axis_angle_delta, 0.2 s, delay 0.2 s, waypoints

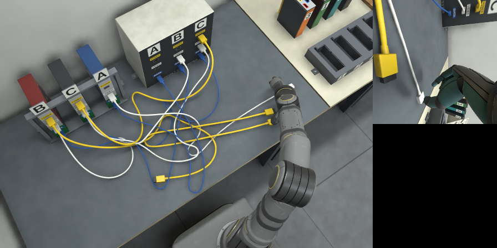R 398 -422 45, -2 -64 -77, 100 -3 0, 17, tips 12 19 104, 12 59 105, 6 37 62. Base. Camera 92 179 1127, 32 -21 -92, -55 -84 0

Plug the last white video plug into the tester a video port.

position: 0.0 -2.8 -3.3; rotation: 0.00 -0.15 -0.99 0.7; gripper: 1.8; thumb: 0.0 0.0 0.0; index: 0.0 0.0 0.0; middle: 0.0 0.0 0.0
base: 0.0 0.0 0.0
